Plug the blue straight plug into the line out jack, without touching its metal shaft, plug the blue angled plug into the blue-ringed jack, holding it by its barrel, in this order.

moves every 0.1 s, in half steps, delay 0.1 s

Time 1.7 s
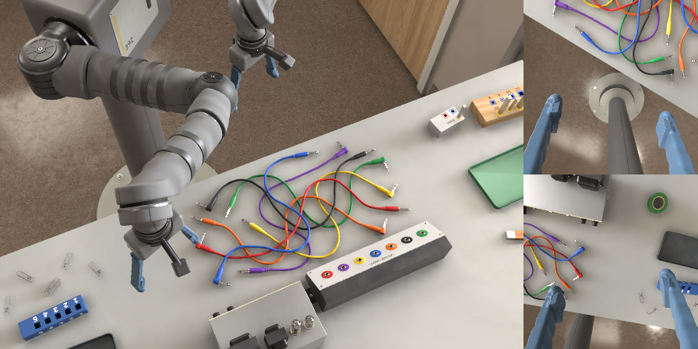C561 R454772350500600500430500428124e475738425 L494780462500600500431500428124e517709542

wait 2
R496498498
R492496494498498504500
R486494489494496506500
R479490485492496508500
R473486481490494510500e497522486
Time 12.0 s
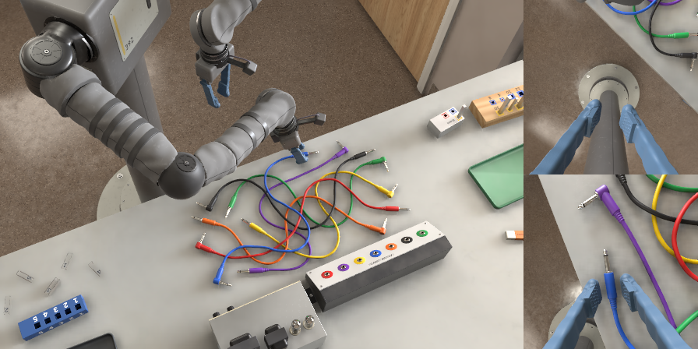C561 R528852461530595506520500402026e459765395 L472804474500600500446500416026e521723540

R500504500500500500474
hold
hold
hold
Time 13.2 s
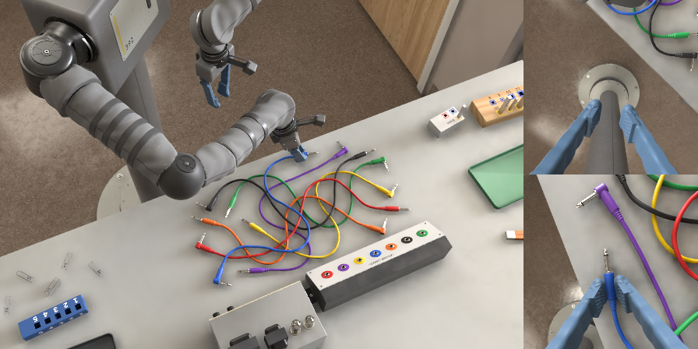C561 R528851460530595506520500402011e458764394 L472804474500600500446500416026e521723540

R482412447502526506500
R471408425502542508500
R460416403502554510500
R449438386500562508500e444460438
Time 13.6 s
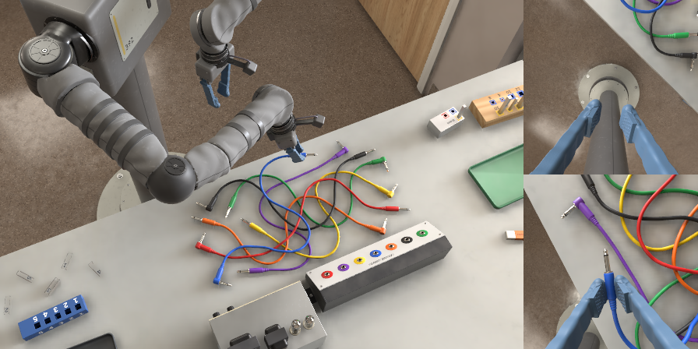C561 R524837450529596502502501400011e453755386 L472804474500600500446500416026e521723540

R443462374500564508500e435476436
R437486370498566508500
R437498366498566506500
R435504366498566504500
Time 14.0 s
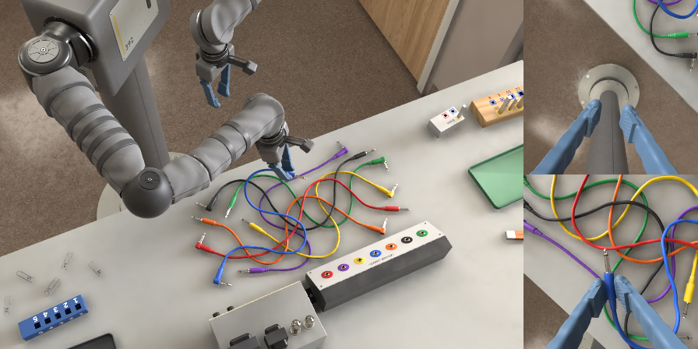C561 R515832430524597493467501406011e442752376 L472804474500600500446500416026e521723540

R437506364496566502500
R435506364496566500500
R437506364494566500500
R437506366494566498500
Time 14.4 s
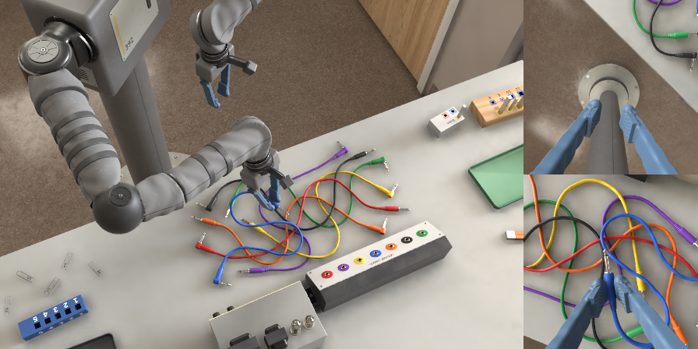C561 R505833408519597483435500424011e429751368 L472804474500600500446500416026e521723540

R439506366494564496500
R447508368494562494500
R457510372494556494500
R477514385494540496500
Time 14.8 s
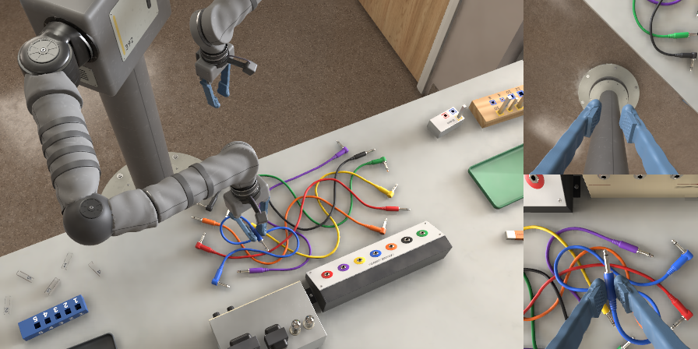C561 R496835387514596475413500450011e417751362 L472804474500600500446500416026e521723540

R494514402
R507516424
R512514443
R511508466
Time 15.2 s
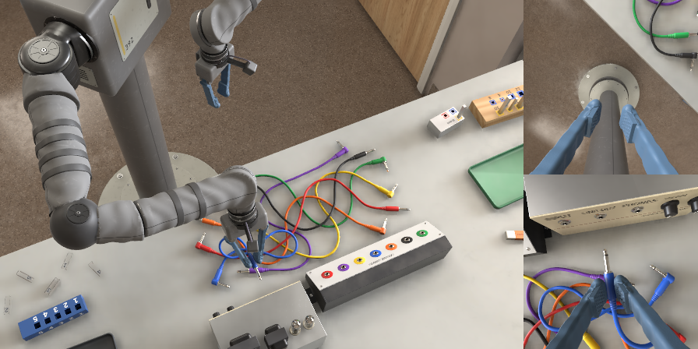C561 R496837373512595472409500459011e414752361 L472804474500600500446500416026e521723540

hold
hold
hold
hold
hold
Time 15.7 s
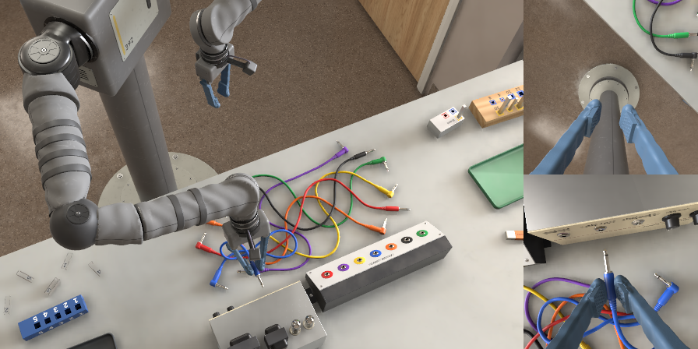C561 R497837371513595472409500458011e414752361 L472804474500600500446500416026e521723540

hold
hold
R504500492
R507500486
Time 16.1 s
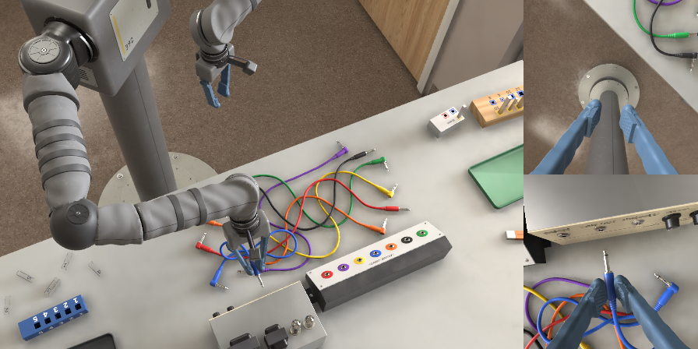C561 R497837371513595472409500458011e414752361 L472804474500600500446500416026e521723540

R511502480
R513502477
R513500477
R511500476500500500500
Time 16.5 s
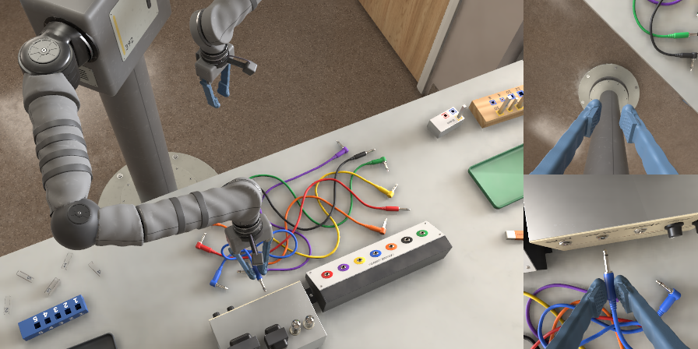C561 R499837368512595472409500458011e414752361 L472804474500600500446500416026e521723540

R511500478
R509500478
R507500484
hold
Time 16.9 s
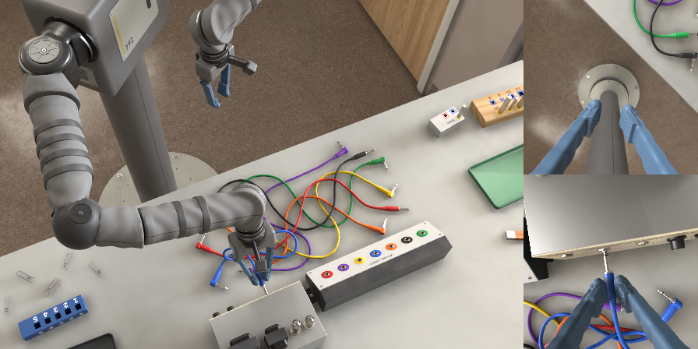C561 R501837364512595472409500458011e415752362 L472804474500600500446500416026e521723540

hold
hold
hold
R504500492
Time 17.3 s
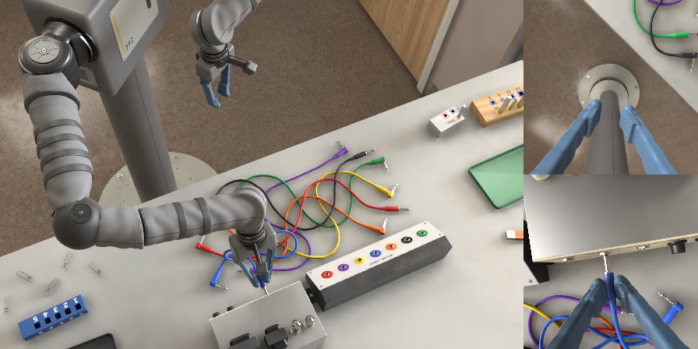C561 R501837364512595472409500458011e415752362 L472804474500600500446500416026e521723540

R507500486
R509500480
R511500476
R513500469
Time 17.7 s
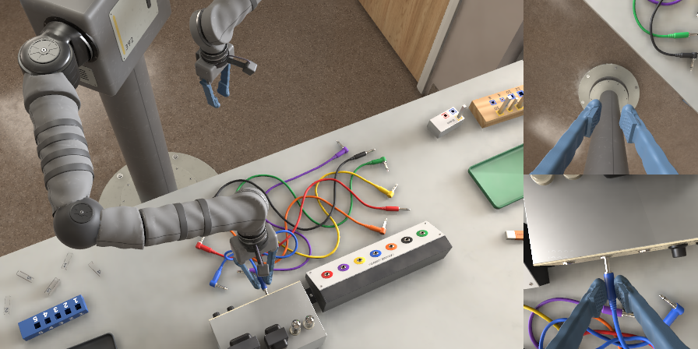C561 R502837362512595473409500458011e416752362 L472804474500600500446500416026e521723540

R513500471
R515500465
R515500463
R513500471
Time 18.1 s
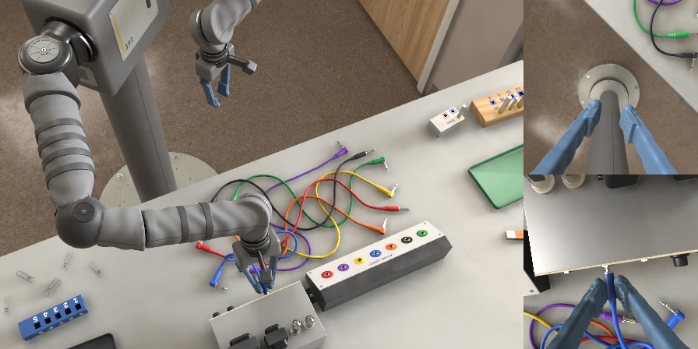C561 R503837359512596473409499458011e416752362 L472804474500600500446500416026e521723540

hold
R507500482
hold
hold
R506500488
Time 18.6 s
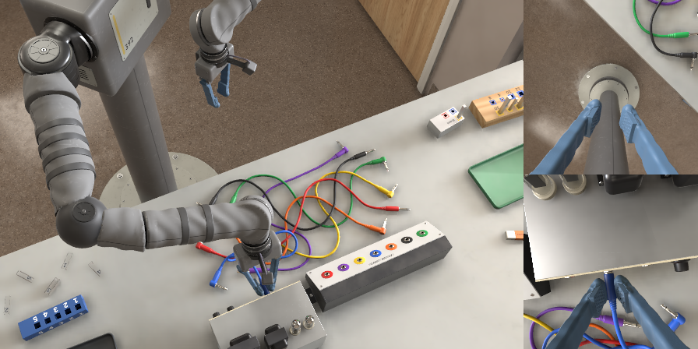C561 R503837359512596474409499458011e417752362 L472804474500600500446500416026e521723540

R502500494
R500500498
R498500502
hold
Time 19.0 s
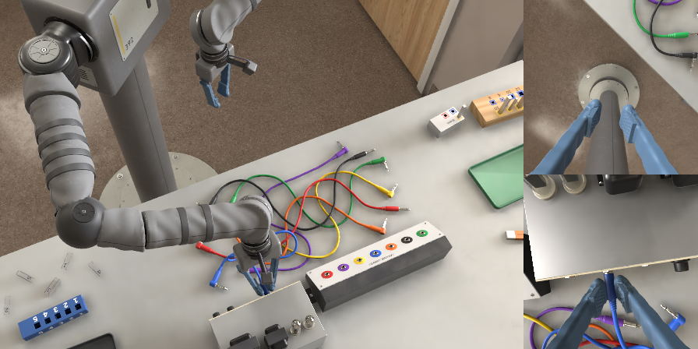C561 R503837359512595473409500458011e416752362 L472804474500600500446500416026e521723540

hold
hold
R498500502500500500510
R498500502500500500509
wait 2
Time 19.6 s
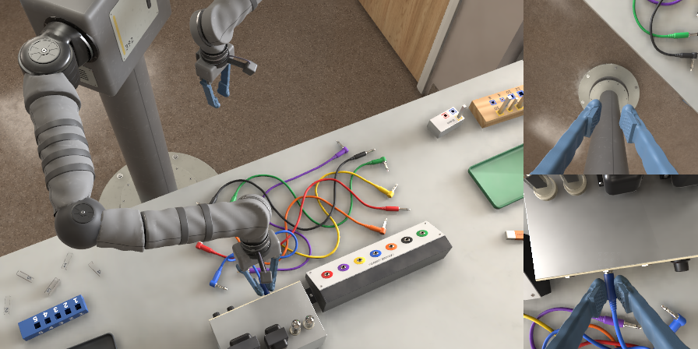C561 R503837359513595472409500458011e416752362 L472804474500600500446500416026e521723540

hold
hold
R500496500500502500506
R500478500
R498454502502502500500
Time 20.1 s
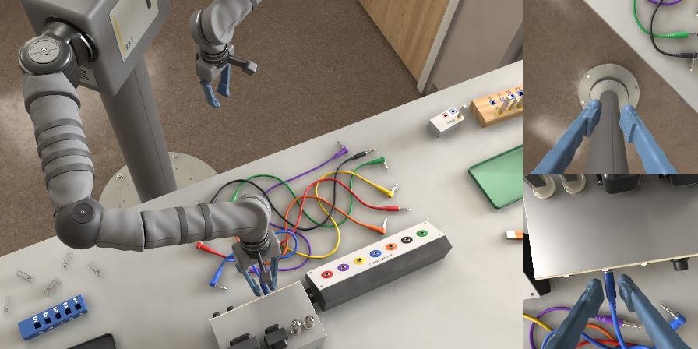C561 R503837359513595472409500458020e416752362 L472804474500600500446500416026e521723540

R486426507504508500500
R469412515510518498500
R435432529518540497500
R404466542528558497500
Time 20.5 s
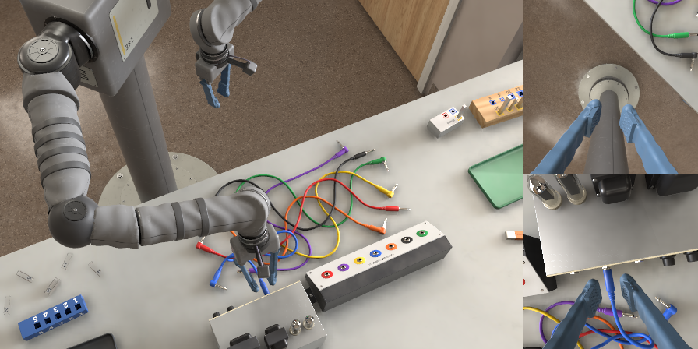C561 R500826360512596474407502464026e411747360 L472804474500600500446500416026e521723540

R382506553532572499500
R376532555534580499500
R392560550532580503500
R413582539530576505500
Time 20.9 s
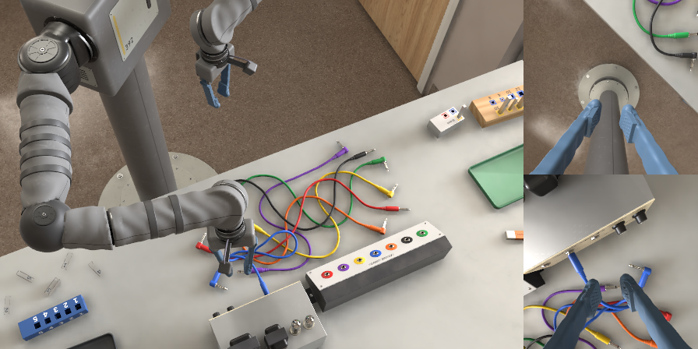C561 R483826368506599487400507501026e397749358 L472804474500600500446500416026e521724540

R445594526524562507500
R471592515518548505500
R488578506510530504500
R496562504
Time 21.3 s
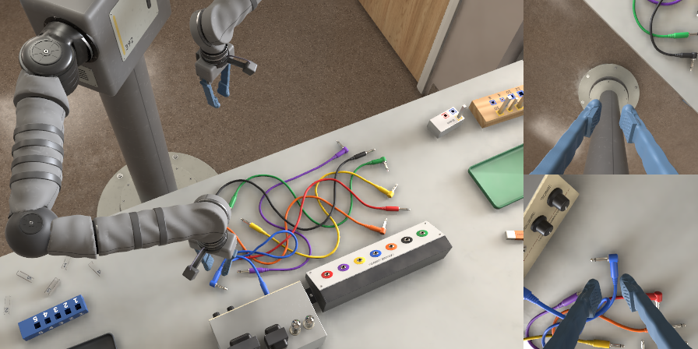C561 R474840372501600499406501535026e394755358 L472804474500600500446500416026e521723540

R498538502
hold
hold
hold
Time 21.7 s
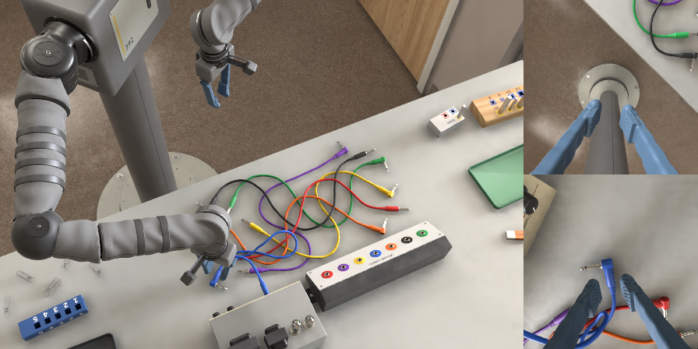C561 R473846372500600500408500539026e395757358 L472804474500600500446500416026e521723540

hold
R500510500502498500500
R502522500
R502530500
R502532500
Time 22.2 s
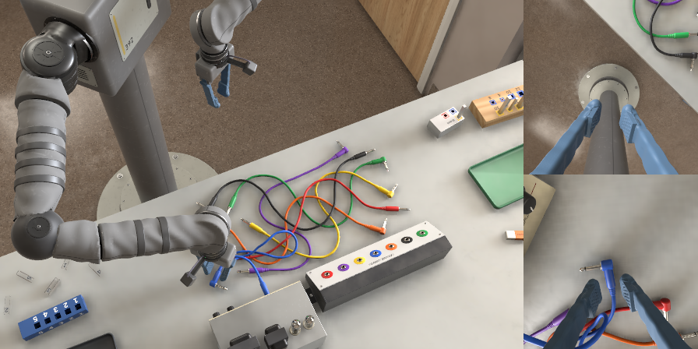C561 R473848372500600500408500538026e395758358 L472804474500600500446500416026e521723540

R500528500
R500524500
R500516500
hold
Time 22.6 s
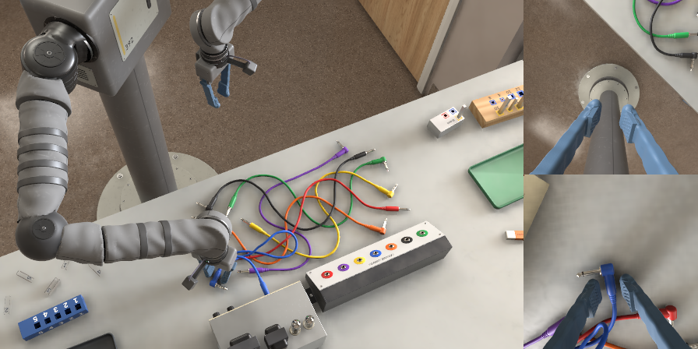C561 R474853372500600501408500538026e396760359 L472804474500600500446500416026e521723540

hold
R500504500500498500490
R500504500500498500490
R500504500500498500490
R500504500500500500500
hold
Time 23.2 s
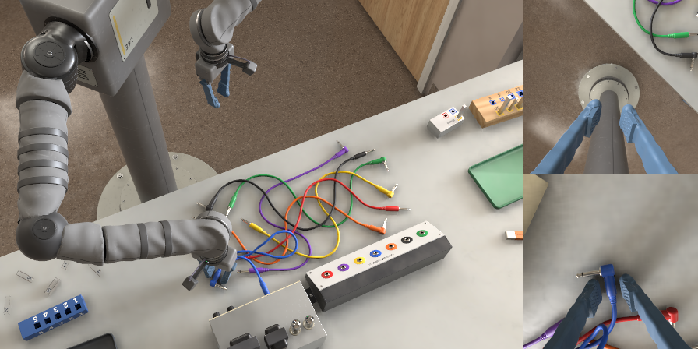C561 R474853372500600500407500538016e396760359 L472804474500600500446500416026e521723540

R500504500500500500484
hold
hold
hold
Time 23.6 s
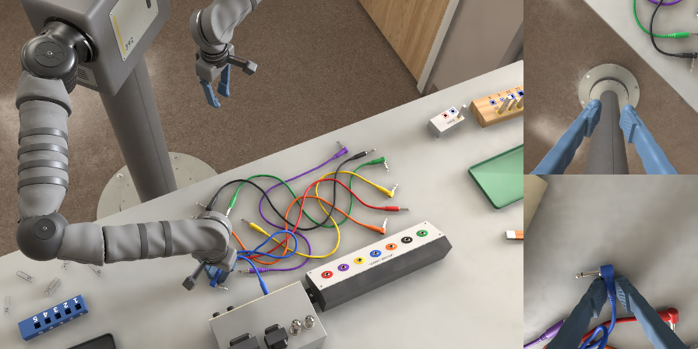C561 R474853372500600500407500538012e396760359 L472804474500600500446500416026e521723540

hold
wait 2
R492480502
R486456505500504500500
R480432513500524500500
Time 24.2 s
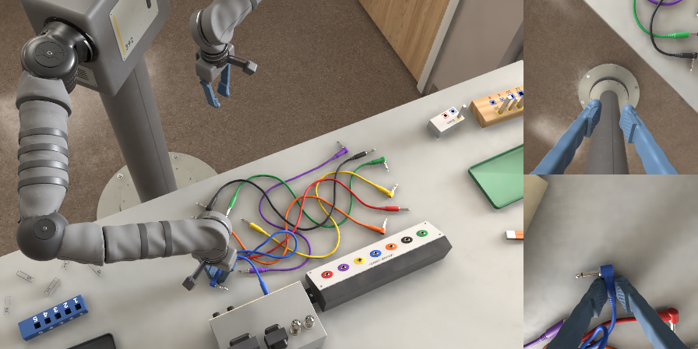C561 R473852372500600500407500538011e395759358 L472804474500600500446500416026e521723540

R479422523500548500500
R479426537500574500500
R482432547500588502500
R484444559502596502500
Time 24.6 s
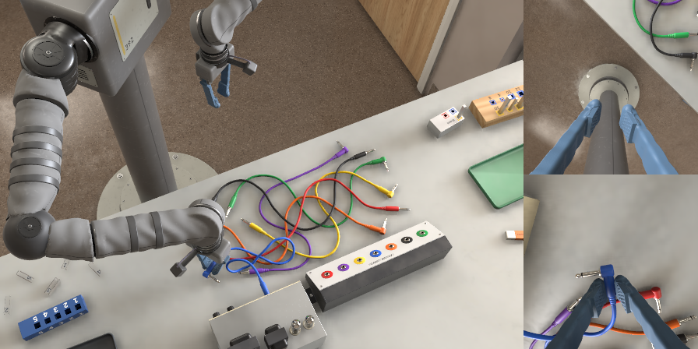C561 R470840376501600500421501561011e390755358 L472804474500600500446500416026e521723540

R491452566502598502500
R499460572502600500500
R507466576500600500500
R517474577500600500500
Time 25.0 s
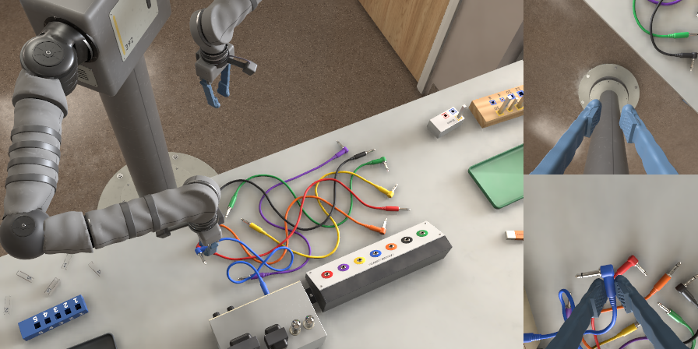C561 R469833387501600500463500593011e391756358 L472804474500600500446500416026e521723540

R525478577500600500500
R531484577502602500500
R537488577502602502500
R541492574502600500500
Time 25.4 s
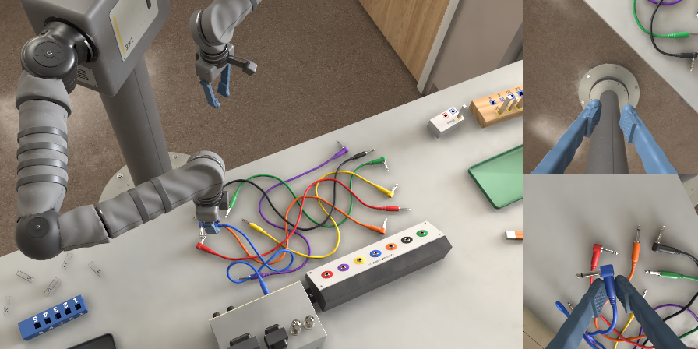C561 R472829399500600500517500598011e400759359 L472804474500600500446500416026e521723540

R543494574500600500500
R543498572500600500500
R545498570500600500500
R549502570500600500500
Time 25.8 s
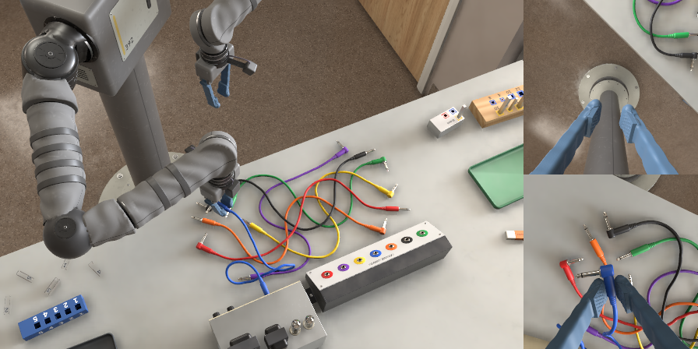C561 R479828410500600500566499575011e412765363 L472804474500600500446500416026e521723540

R551502568500600500500
R553506568500600500500
R555508564500602500500
R556512562500602500500e572528543
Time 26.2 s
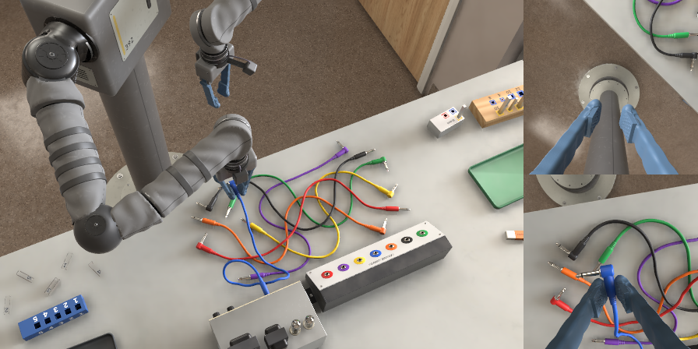C561 R487829421500600500596500530011e424772369 L472804474500600500446500416026e521723540

R558516560500602500500e572512541
R558518558500600500500e570502541
R560520558500600500500e568496541
R562522556500596498500e566502545
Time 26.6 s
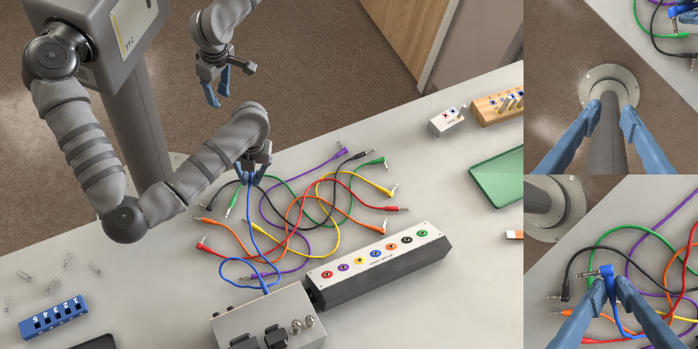C561 R496832431500600500597500475011e435774376 L472804474500600500446500416026e521723540

R564528558500590498500e562516554
R571538565500564498500
R575548571
R573554571
